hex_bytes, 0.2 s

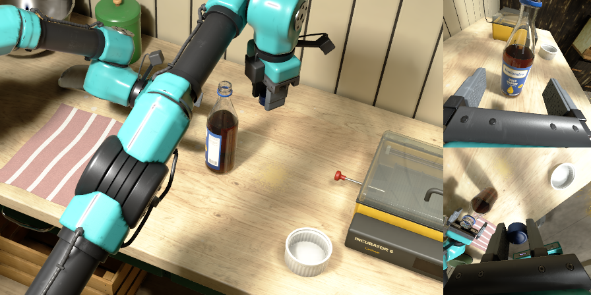R 127 889 997, 0 100 0, 51 0 -86, 31. L -22 1065 1128, 92 17 -35, -35 0 -94, 94. Camera 1190, 3 72 70, 100 -5 0

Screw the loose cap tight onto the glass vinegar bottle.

83982C81A7FE8017F1FFF805801803800800800000
